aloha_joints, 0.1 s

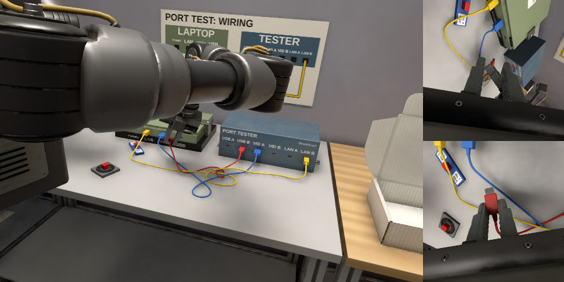R joints 81 13 -87 83 -66 -1 120, 558 18 83, 3 43 -90, 62 -72 -32, 16. L joints 112 29 -126 140 -46 -49 -104, 491 143 171, 64 -31 -71, 67 -22 71, 26. Torso joints 764. Base. Camera -65 -561 476, 75 52 -42, 59 -81 6
[1.962, 0.511, -2.199, 2.444, -0.795, -0.848, -1.821, 0.23, 1.419, 0.218, -1.510, 1.446, -1.156, -0.020, 2.092, 0.14, 0.764, 0.000, 0.000, 0.000]

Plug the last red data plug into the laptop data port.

[1.962, 0.511, -2.199, 2.443, -0.795, -0.848, -1.821, 0.23, 1.429, 0.178, -1.529, 1.502, -1.177, -0.194, 2.252, 0.00, 0.764, 0.000, 0.000, 0.000]
